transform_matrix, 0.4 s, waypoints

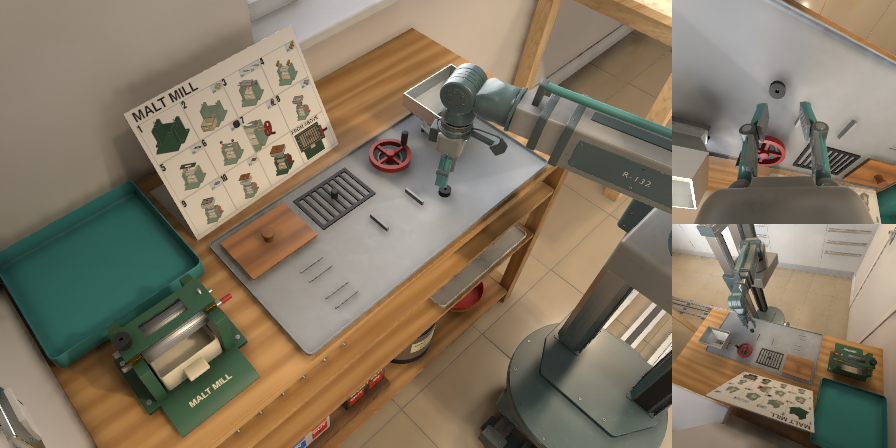R 201 -488 79, 0 0 -100, 91 40 0, 40. Base. Camera 909 -20 970, -39 -46 -79, -76 65 -1
matrix: -0.405 0.915 0.004 0.201 0.915 0.405 0.000 -0.488 -0.001 0.004 -1.000 0.079; gripper: 0.040
base: 0.000 0.000 0.000

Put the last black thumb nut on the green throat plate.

matrix: -0.439 0.898 0.004 0.189 0.898 0.439 0.001 -0.487 -0.001 0.004 -1.000 0.077
